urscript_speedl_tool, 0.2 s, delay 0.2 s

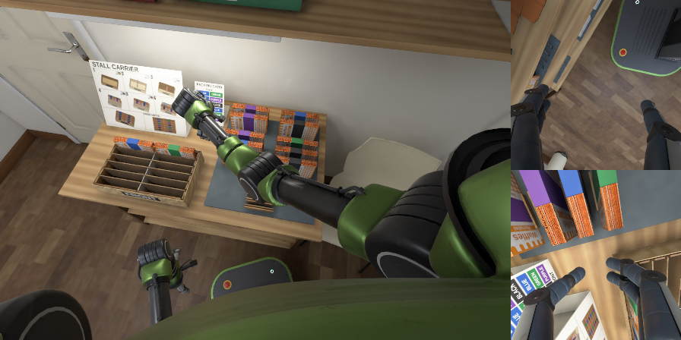R -186 741 566, -1 100 -1, -33 -1 -94, 30, tips 0 -24 145, 12 23 146, -12 23 147. L -276 918 59, -6 98 16, 35 17 -92, 126, tips 0 75 145, 12 -74 147, -12 -74 147. Base. Head -15 62. Camera 904, 0 89 47, 100 0 0

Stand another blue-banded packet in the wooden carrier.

speedl(in_tool([0.190, -0.147, -0.005, 0.03, -0.02, -0.07]), a=5) # right
rq_move(196) # right
set_thumb([0.000, 0.000, 0.000]) # right
set_index([0.000, 0.000, 0.000]) # right
set_middle([0.000, 0.000, 0.000]) # right
speedl(in_tool([0.000, 0.000, 0.000, 0.00, 0.00, 0.00]), a=5) # left
rq_move(0) # left
set_thumb([0.000, 0.000, 0.000]) # left
set_index([0.000, 0.000, 0.000]) # left
set_middle([0.000, 0.000, 0.000]) # left
set_base([0.000, 0.000, 0.00])
set_head([0.00, 0.00])
